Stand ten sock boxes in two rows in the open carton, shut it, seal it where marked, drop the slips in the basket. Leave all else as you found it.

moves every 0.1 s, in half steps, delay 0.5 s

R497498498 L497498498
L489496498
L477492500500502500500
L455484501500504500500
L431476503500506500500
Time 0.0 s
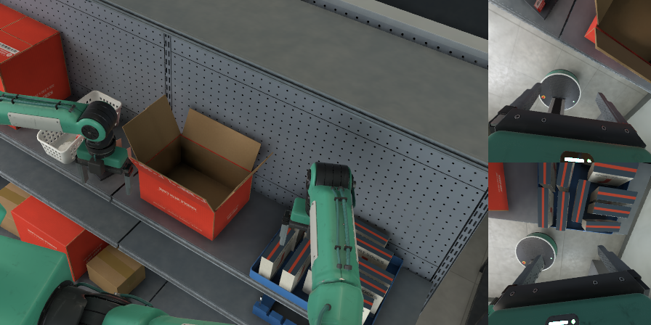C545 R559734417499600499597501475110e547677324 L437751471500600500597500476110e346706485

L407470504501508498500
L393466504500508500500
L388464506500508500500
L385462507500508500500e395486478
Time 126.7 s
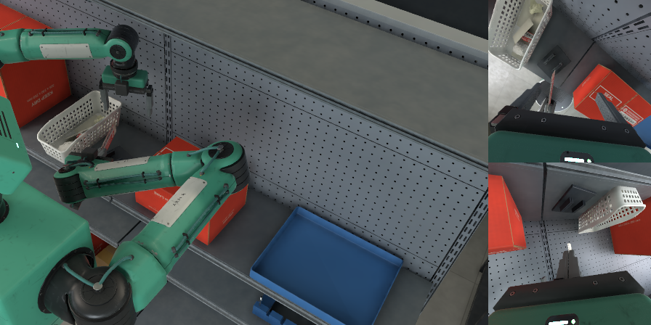C545 R429753504510538592401500511000e514707449 L442736529500600500600500490110e351698531

hold
hold
hold
hold
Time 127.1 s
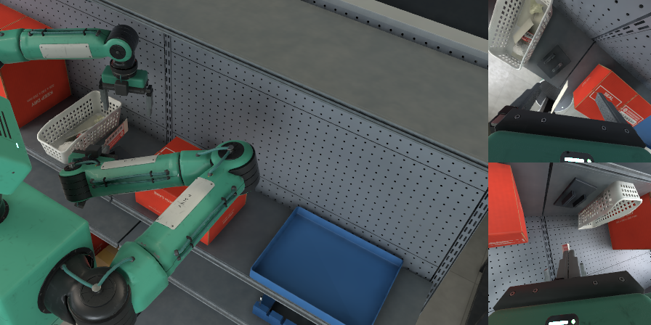C545 R431750503509538592401500510000e515705448 L442736529500600500600500490110e351698531

hold
hold
L492502498
L482506499500500500496
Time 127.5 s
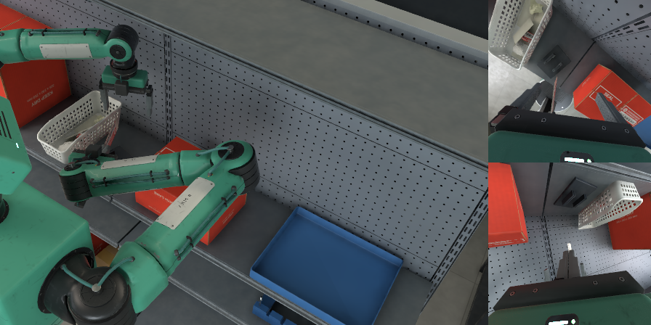C545 R431749503509538592401500510000e515705448 L442736529500600500600500490110e351698531

L468512500
L460518502500500500484
L467530501
L479540500500500500482
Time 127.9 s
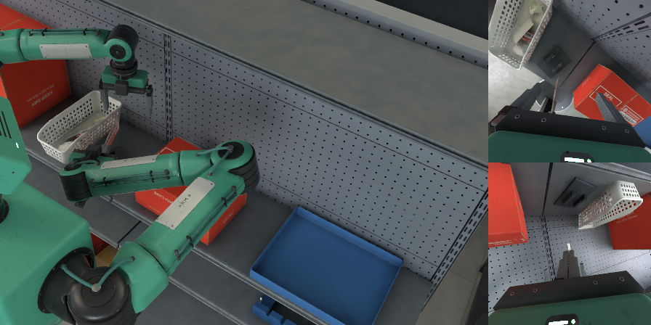C545 R431749503509538592401500510000e515705448 L442737529500600500600500490110e350698531

L492542498
L499538497500500500464
L502528497
L500518496
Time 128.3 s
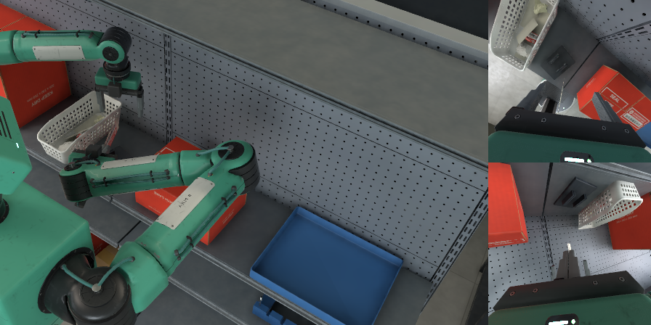C545 R431749503509538592401500510000e515705448 L435740530500600500600500490090e343701531

L499508497
hold
hold
L502498497502500501465
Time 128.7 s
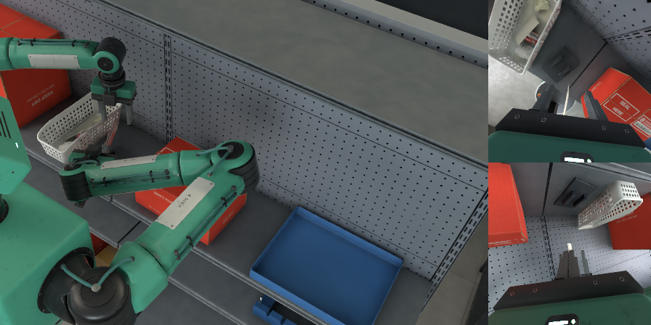C545 R431750503509538592401500510000e515705448 L434749530500600500600500490040e342705532

hold
hold
L499496497
hold
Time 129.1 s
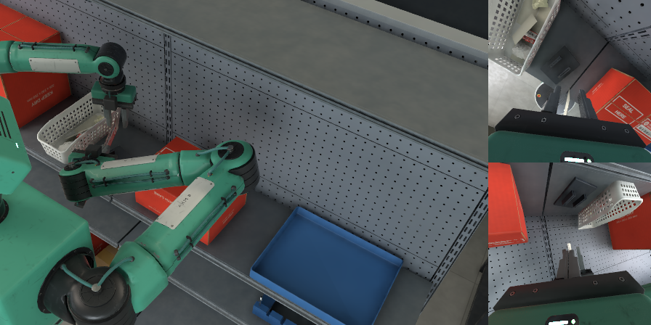C545 R431749503509538592401500510000e515705448 L433751530500600500600500490035e341706532

hold
L499498497
L489498496500500504500
L477498496498500511500
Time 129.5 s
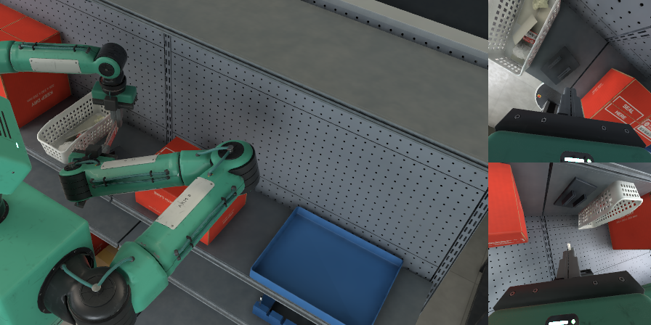C545 R431749503509537592401500510000e515705448 L434751530499600500600501490000e342706532

L466498494496500514500
L461498491493500517500
L458498489492500514500e488494497
R499498497501500498500 L462498489492500509500
L468498488494500503500
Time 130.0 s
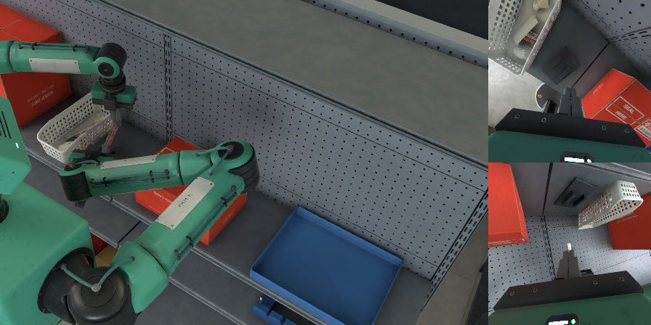C545 R431749503509538592401499510000e515705448 L432751530497600500599503490000e341705532

L476498490496500500500
L485500494
R502498497
hold
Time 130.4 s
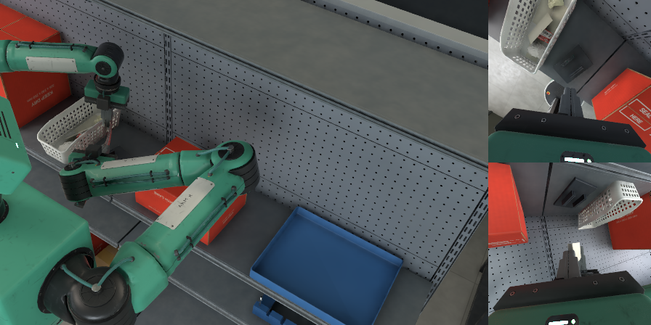C545 R431750503509538592401499510000e515705448 L424751529488599496599511490000e337704531

hold
L492488502500502500500
L481478509499508497500
R501494494498502508500 L464462523501514494500
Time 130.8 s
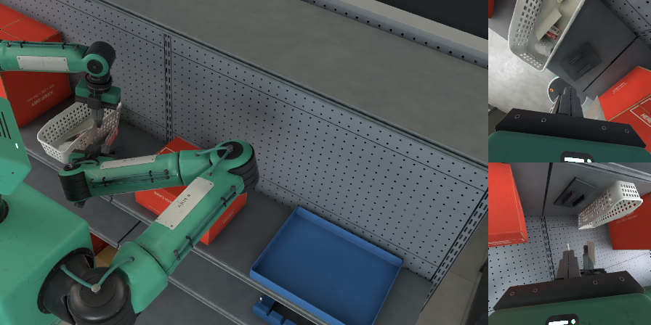C545 R431749503509537592401500510000e515705448 L419751528488599493599511489000e334705531

R505492491499506518500 L448448537505520491500
R513486486499512534500 L437434551506526490500
R520482482497518549500 L432432560503530490500
R524478479494524561500 L439438561503528490500e445490479
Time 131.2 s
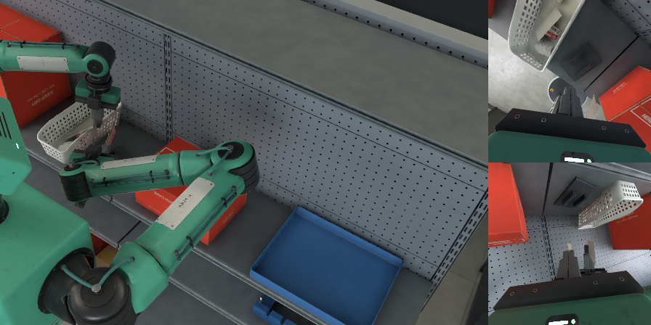C545 R431750503509537592401500510000e515705448 L418750528488599493599511488000e332705530

R528476479493528568500 L448448557505524491500e457488482
R529476482493530570500 L463462543503516495500
R531476483493530570500 L478476526502510497500
R530478485492532569500 L491488511
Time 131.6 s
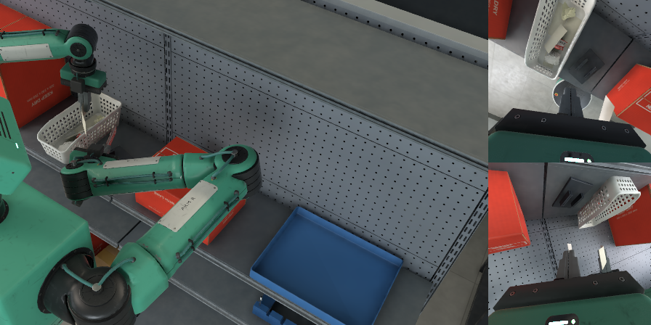C545 R432748501508540591403483516000e520711445 L407739537494600497596505473000e319703527

R530480488490534568500
R531482490489534566500
R535482492489536566500
R534482494489538566500e509548473
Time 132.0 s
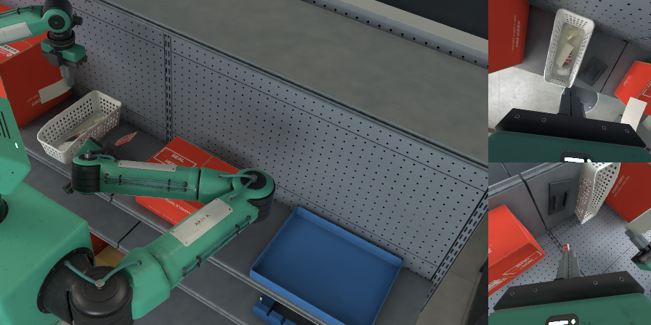C545 R438743498505548588427442536000e528724437 L397729548500600499591500459000e312701524

R534484497488540565500
R532486500487540562500
R533488503486540564500
R533490503487542562500
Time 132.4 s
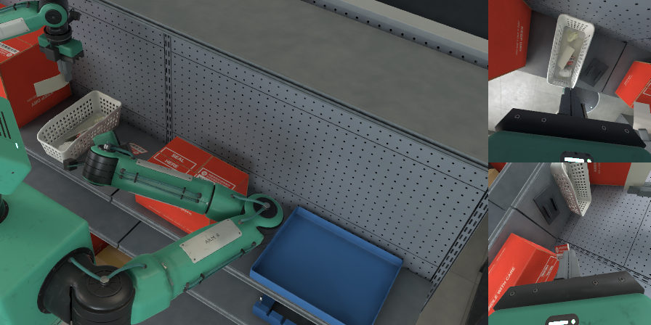C545 R444739496500555583473420553000e531736431 L396729550500600500591500458000e312701523

R535492504485544561500
R533492508483544560500
R531492511482546559500
R531494514483548557500
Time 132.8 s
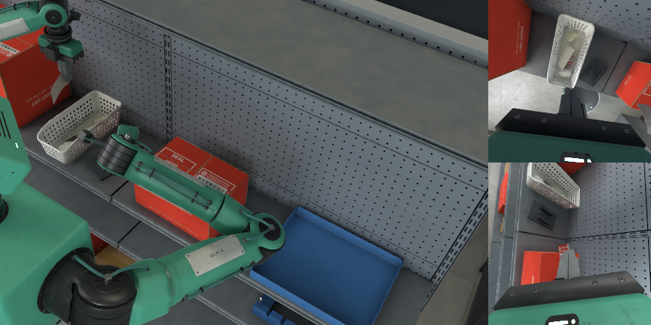C545 R451736496496562578528425560000e531746427 L396729550500600500591500458000e312701523

R531498514481548556500
R529500517481548556500e497510498
R528500519479550555500e503496499
R527500521480552551500e510486499
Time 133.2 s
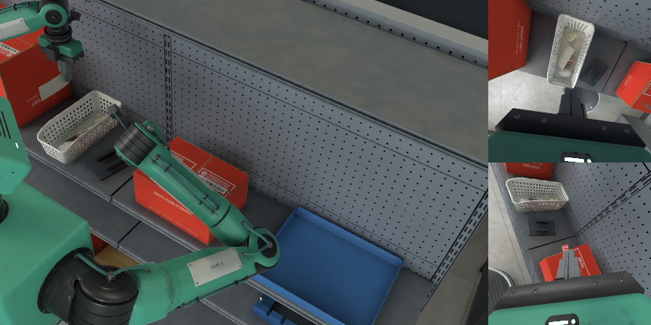C545 R458735498491568573573455551000e528755426 L396729550500600500591500458000e312701523

R526504522479554552500e501494503
R525504524477554551500e509488501
R522506527478552550500e498494508
R520506526479548543500
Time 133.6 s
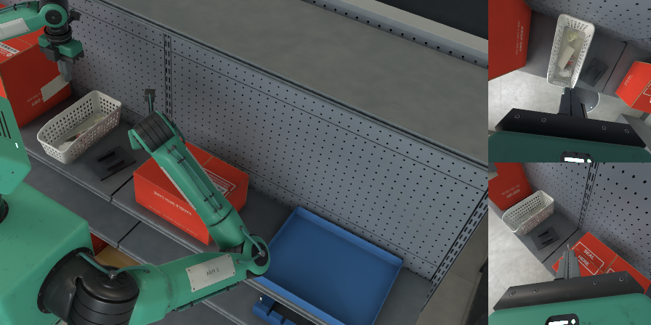C545 R464734502487573567597496524000e526758426 L396729550500600500591500458000e312701523

R515508522480544537500e489504510
R511504516487532527500e503488502
R507500509493520517500e507486500
R504500500496510507500 L500498496
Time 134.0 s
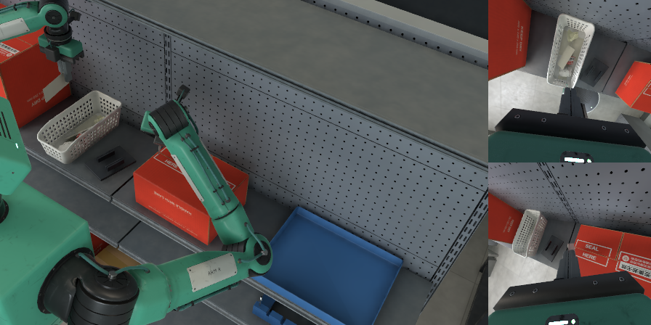C545 R469735507483578560593533483000e527756427 L396729550500600500591500458000e312701523

hold
hold
hold
Re513486494
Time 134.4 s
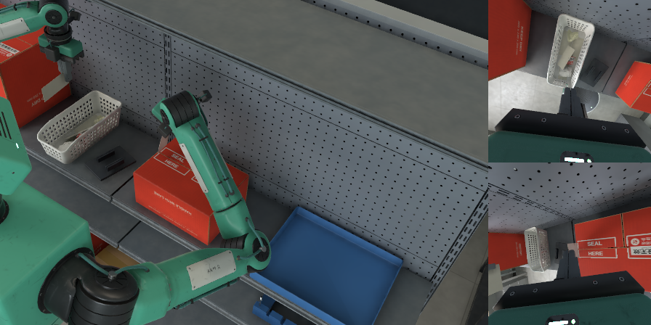C545 R472737512480581555575549455000e526755428 L396729550500600500591500458000e312701523

R499498497e538458483
R501496498502500501500e552434475
Re553424473
R500496496e548420473
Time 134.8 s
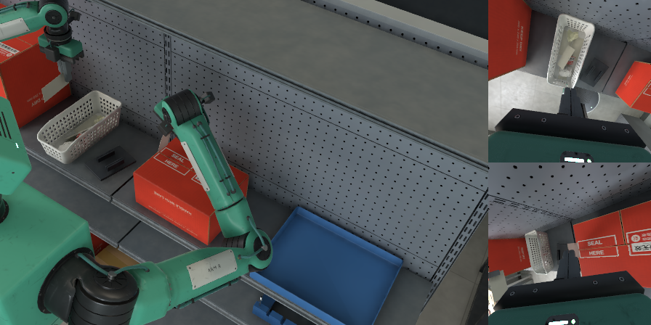C545 R472737512481581555572550452000e526755428 L396729550500600500591500458000e312701523

Re540420475
Re536418475
Re527422478
Re514448488
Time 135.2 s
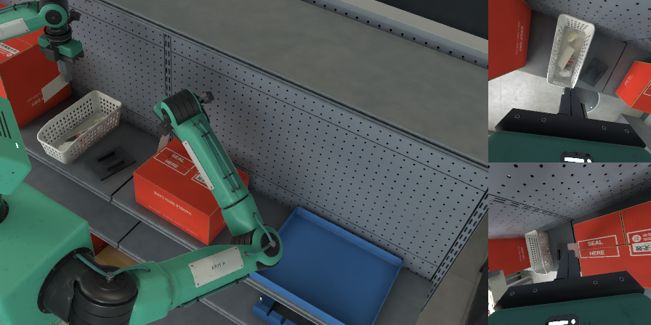C545 R472737513481581555572550452000e535743424 L396729550500600500591500458000e312701523

hold
hold
hold
hold
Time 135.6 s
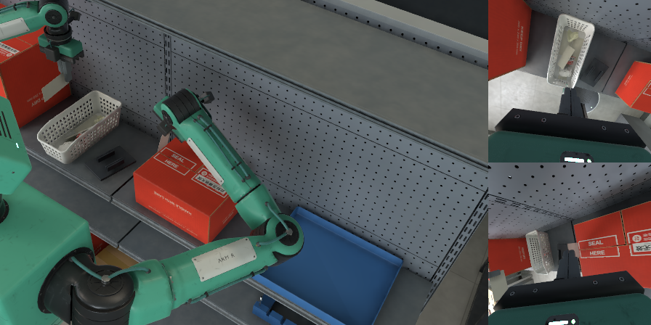C545 R472737513481581555572550452000e542726419 L396729550500600500591500458000e312701523

R503512495499500502500
R507526492
R514538488e509518480
R519540483500498500500
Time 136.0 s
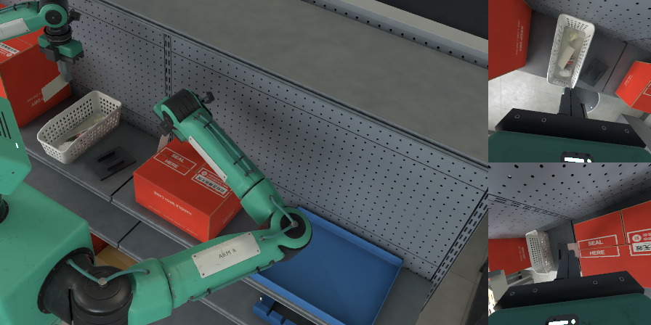C545 R472737513480581555572550452000e543723418 L396729550500600500591500458000e312701523

R526536480
R529530478
R529526478
R527528478
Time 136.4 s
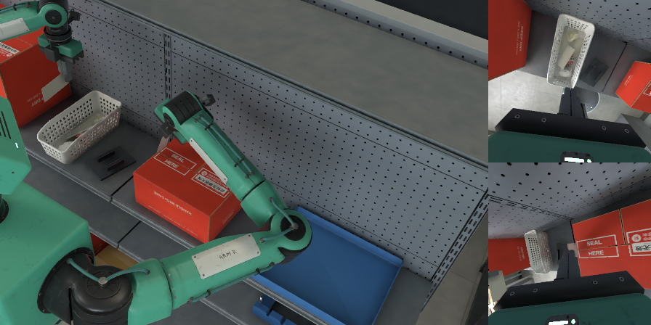C545 R473742512480581555572550452000e544726415 L396729550500600500591500458000e312701523

R523530481
R518530485
R517528487
R512524488
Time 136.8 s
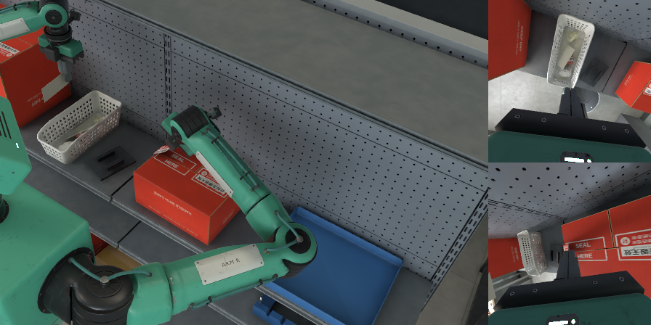C545 R478748508479581555572550452000e547730408 L396729550500600500591500458000e312701523

R508520491
R506518494
R503514495
R503510495
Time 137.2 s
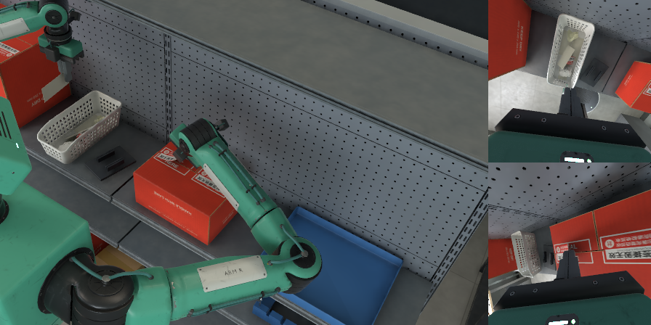C545 R483755505479581554572550452000e549733403 L396729549500600500591500458000e312701523

hold
hold
hold
R503500495499500497513
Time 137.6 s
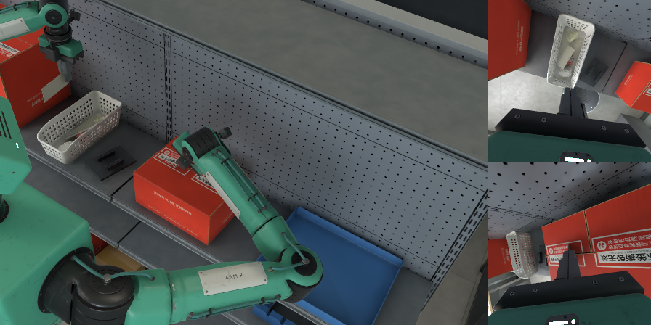C545 R484759504479581555572551452000e550735400 L396729550500600500591500458000e312701523

hold
R502498497500500500500
hold
R501492494
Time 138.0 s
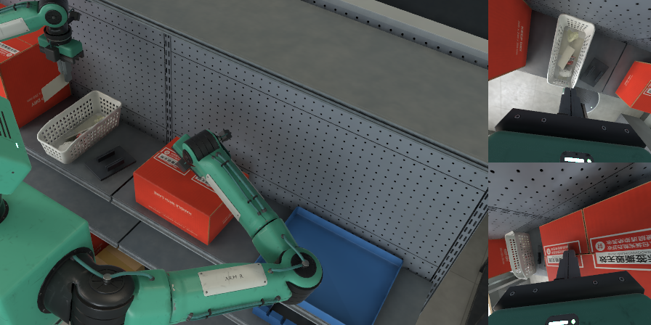C545 R484760504479581555572551452000e550736400 L396729550500600500591500458000e312701523

R504480486
R507472481497500498500
R507470481491498495500
R503478490482496492500
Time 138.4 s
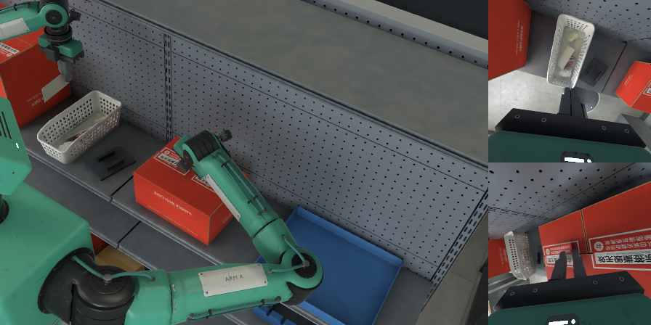C545 R485760504479581555572550452013e550736400 L397729549500600500591500458000e312701523

R500492504472496488500e485464554
R496502511467494485500e476460569 L500500500500502500500
R495504513465494484500
R497504510467494485500 L499498497
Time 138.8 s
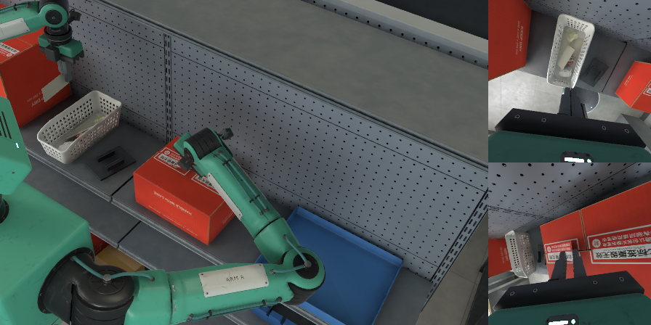C545 R486756501480583552573548451013e550733400 L397729549500600500591500458000e312701523

R497508505467494485500
R496514500466494487487
R495516497467494485500
R496524495472496488500
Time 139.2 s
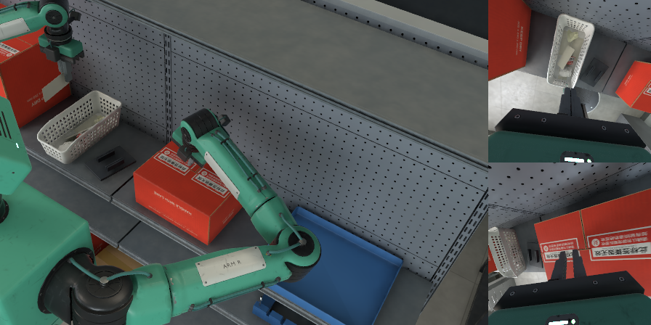C545 R485756503487594532579529446013e546725412 L397729550500600500590500457000e312701523

R498528496483496493500
R500528496493498496500
R500520496
R500506496500500500500
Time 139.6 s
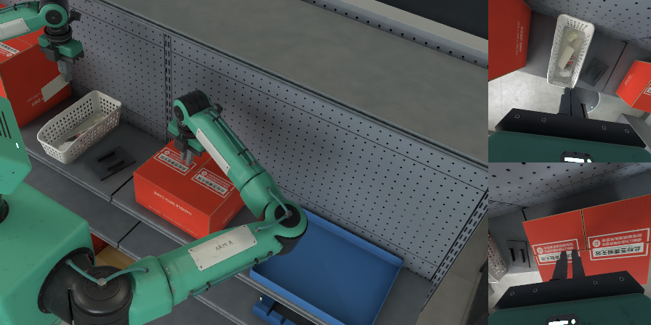C545 R484759504496600508583508445000e539721424 L396729550500600500590500457000e312701523

R498492496
R488484505
R470484515
R467498517
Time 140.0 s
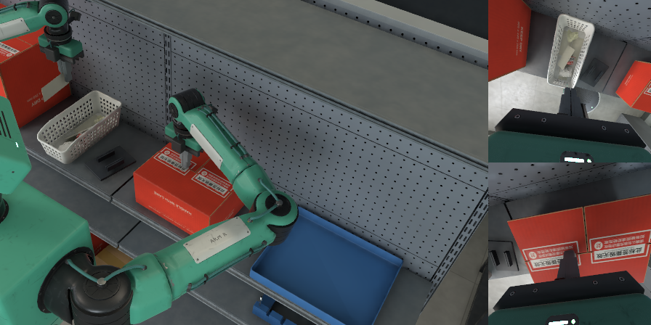C545 R484763504500600500584500446000e537722427 L396729550500600500590500457000e312701523

R480516511
R495522501e494508506
Re500500500
R502504497
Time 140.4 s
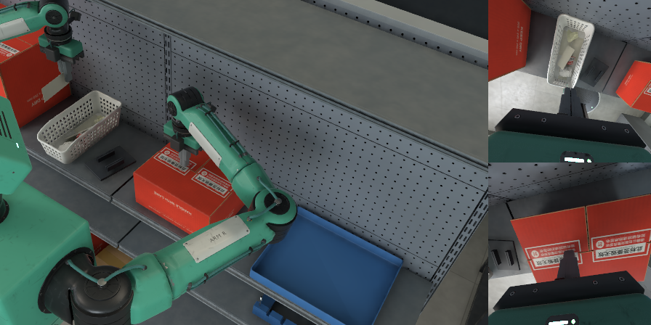C545 R481761505499600500584500446000e535721430 L397729550500600500590500457000e312701523

R499492497
R483484509
R453484528
R445498530
